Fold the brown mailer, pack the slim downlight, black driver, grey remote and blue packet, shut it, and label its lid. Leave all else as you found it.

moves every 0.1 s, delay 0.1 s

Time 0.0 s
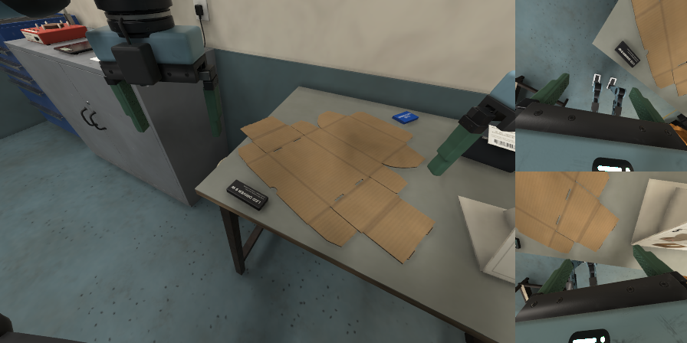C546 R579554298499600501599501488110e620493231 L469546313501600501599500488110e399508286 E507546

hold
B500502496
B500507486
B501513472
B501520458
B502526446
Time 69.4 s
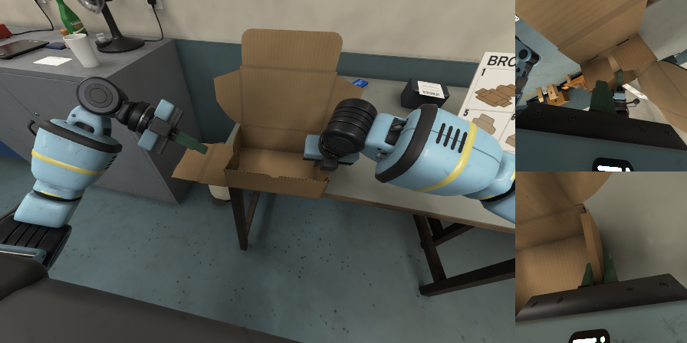C549 R543603341508590543599500483009e601557272 L465585334578563500550438561000e388593276 E511549

L479518482533509514500
L479519483533508514500
L480521485532508514500
L486525490532508514500
L493529496530507513500e489511459
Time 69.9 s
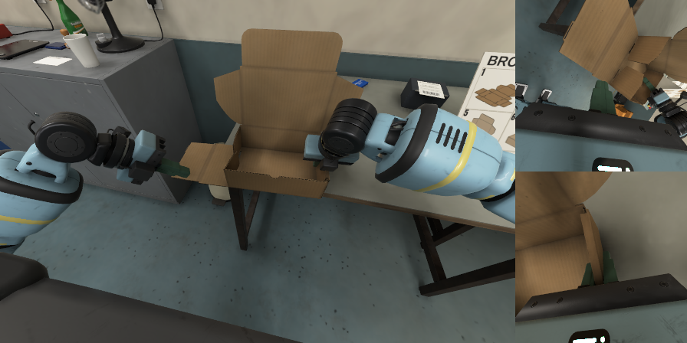C549 R543603341508590544599500483009e601557272 L454596325561572532574433510000e373593256 E511549

L497532500522505509500
L500531504512503505500
L503521515
L505508525
L504495521
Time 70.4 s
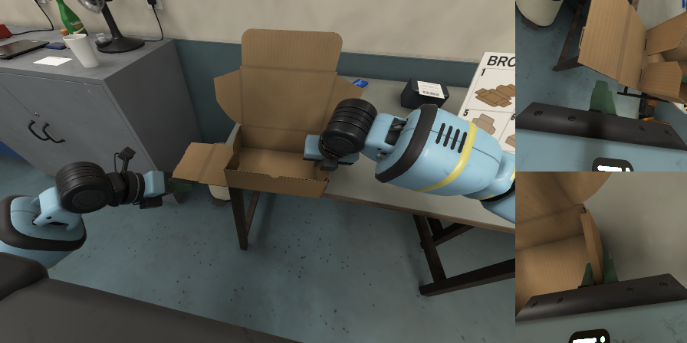C549 R543603341508590544599500483009e601557272 L454609329555568548581443487000e375598250 E511549

L503485511
L506475504500500499500
L510467500499501498500
L516465498497502495500
L521467498496502492500
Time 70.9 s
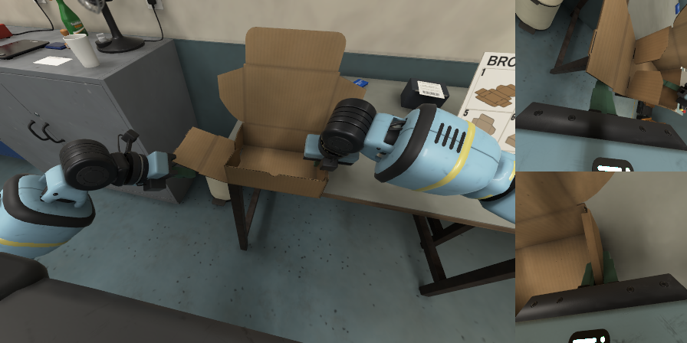C549 R544603342508590543598500481009e601557272 L457597333557567547580442487000e378596260 E511549

L522472498495502490500
L520476498495503490500
L519479497496503491500
L517481498496503491512
L506484500493505488500
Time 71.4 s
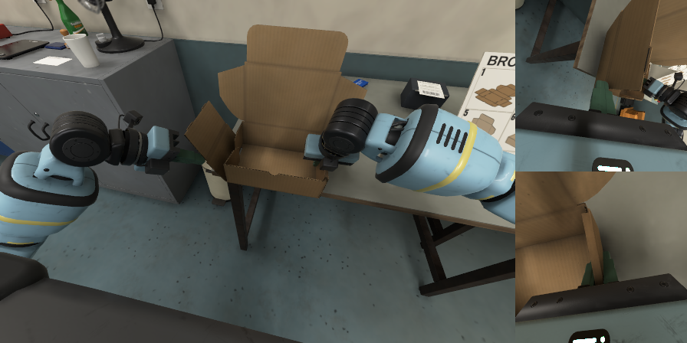C549 R543603342506590544598502482009e602557272 L468584331570561538569428488000e384596268 E511549

L492489504491508487517
L483500517495505492500
L481510530500500499507
L485514536502497502500
L488513535502497503500
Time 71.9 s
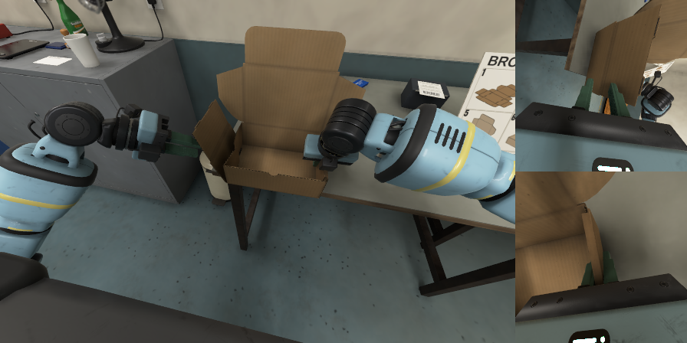C549 R543603342508590544598500482009e601557272 L462583339579554529559420490030e385596269 E511549

L493508522
L498503508
hold
hold
hold
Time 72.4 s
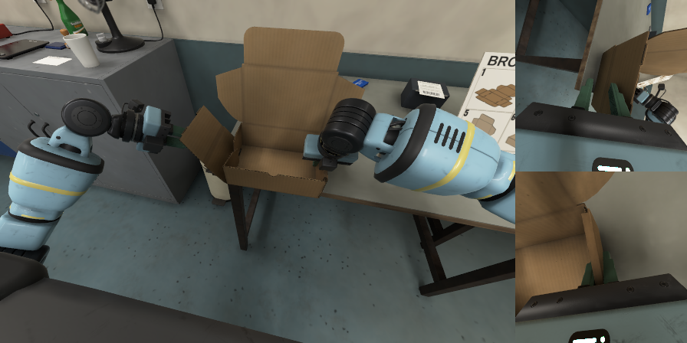C549 R543603342508590544598500482009e601557273 L460586347577555532560421490030e386595271 E511549

hold
L501501501
hold
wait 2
L503501504499502499525
L507500507498505498540
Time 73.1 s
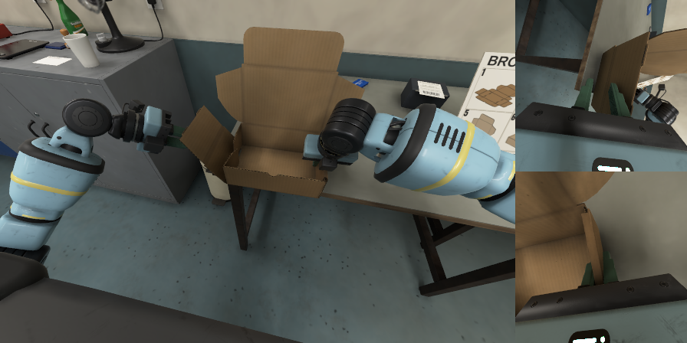C549 R543603342508590544598500482009e601557273 L460586348578555530560421490035e387595272 E511549

L519498503497506496500
L529495498496506495500
L532495495496505495500
L529496495497503497500
L527497495
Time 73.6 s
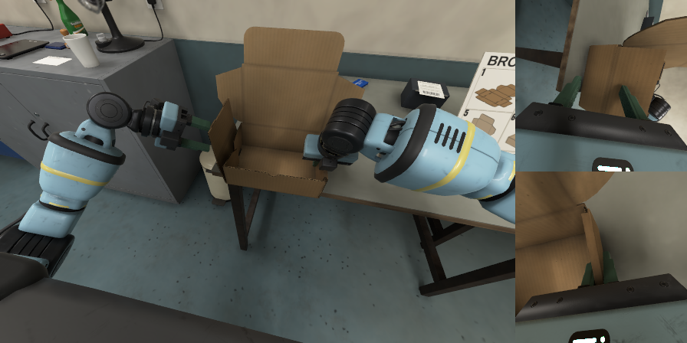C549 R543603342508590544598500482009e601557272 L474584347584550519553416490069e395596278 E511549

L526498495500500501500
R501504499501499499500 L525500495501500504500
L524502495501501507500
L519502496503501515500
L513503497504501524497
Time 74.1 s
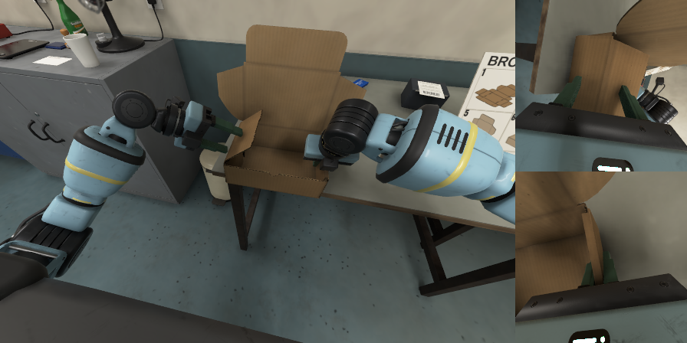C549 R543603341507590544598500482009e601557272 L486584345578560520562423488069e402594285 E511549

L509506498506500531500
L508512499507500534490
L504518499507500535500
L502522500506500534479
L499528505505500533500
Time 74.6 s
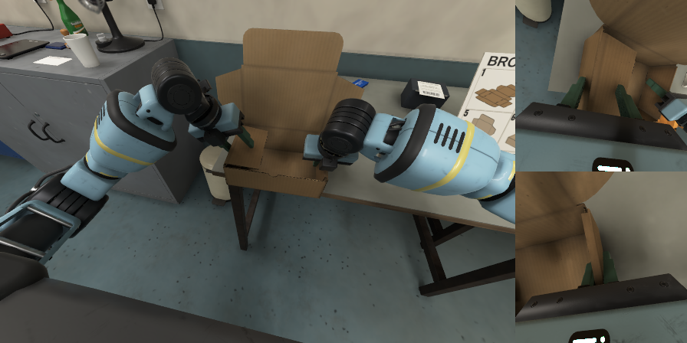C549 R543603342508590544598500482009e601557273 L488588345532590530594473481048e412580299 E511549

L498534511504500529482e522487512
L501535516502500517500e514495506
L501522515501500506468e506499502
L498513513504500500500
L497510509506500498500
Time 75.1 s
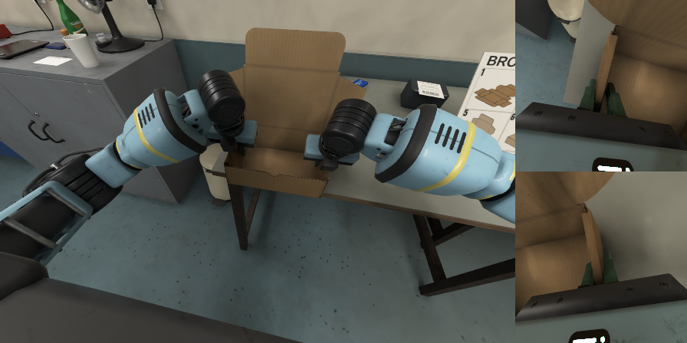C549 R545603342510590543598499480009e602557273 L485598351506593536598501481010e417576302 E511549

L499509506505500499500
L499509505
hold
hold
L501510509504499499510
L502511513506499499500
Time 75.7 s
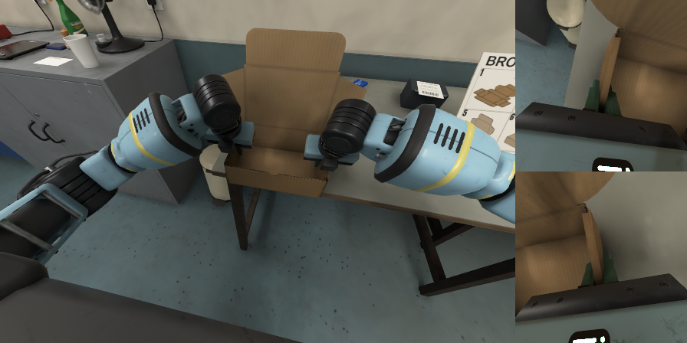C549 R544603342509590543598499480009e601557273 L485598351508592539598500480009e415577302 E511549

L501512510505499499500
L499511503
L498512500501500500500
L498513500500500501492
L498516500
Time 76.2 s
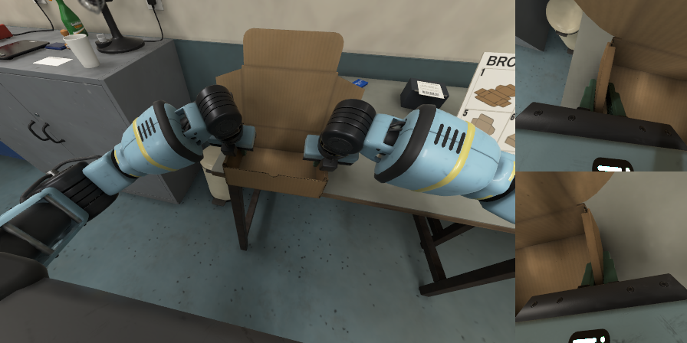C549 R543603342508590544598500482009e601557273 L486601354509589544598500481019e415578301 E511549

L498517500501500500504
L498518500
hold
hold
hold
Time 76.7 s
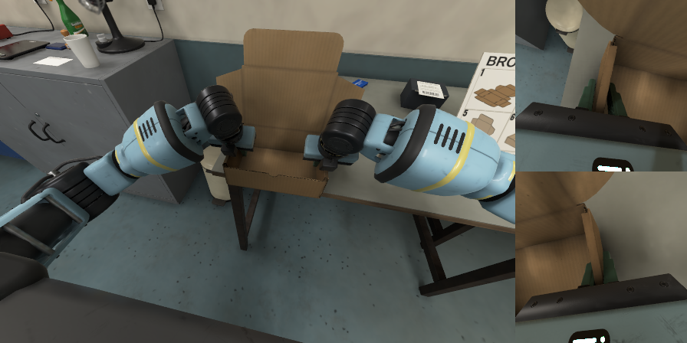C549 R543603342508590544598500482009e601557273 L486602354509590543598499481022e415579301 E511549

hold
L499507501
L499500501
L500498501
L500498501503500500491
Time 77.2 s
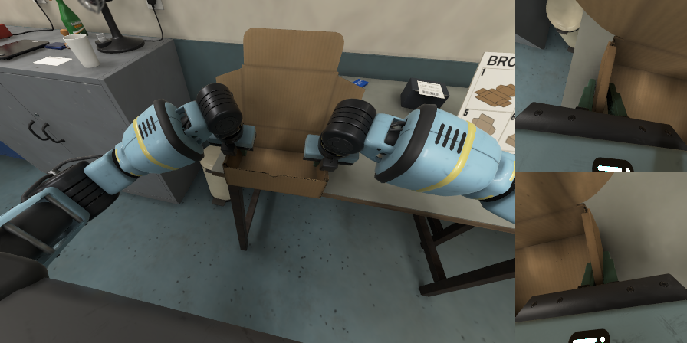C549 R544603341508590544598500482009e601557272 L486601354509590543598500481022e415578300 E511549

hold
hold
L500500501501501500493
hold
L503500500501501500496
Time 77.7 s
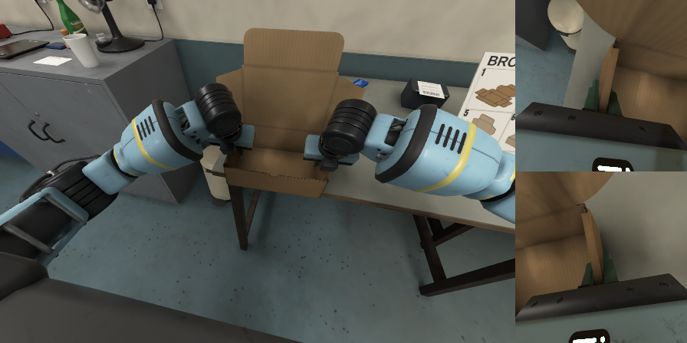C549 R544603341508590544598500482009e602557272 L485601354508589544598500481009e415578300 E511549

hold
L503500499501500499496
hold
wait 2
R498502510501500500505 L503498512501502500505
R497500520501501500500e489496507 L503496524501503500500
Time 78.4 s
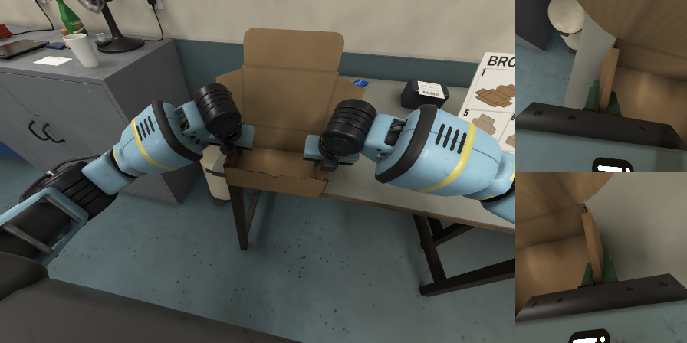C549 R544603343509589544598499481009e601557273 L485600356508589544598501480009e415578301 E511549

R496498525500501500500e485494509 L502494530500503499500
R496497522500501500500e485496509 L502494527500503499500
R497499513e491498505 L503497517
R498503504 L503502505
R498505500 L503504500
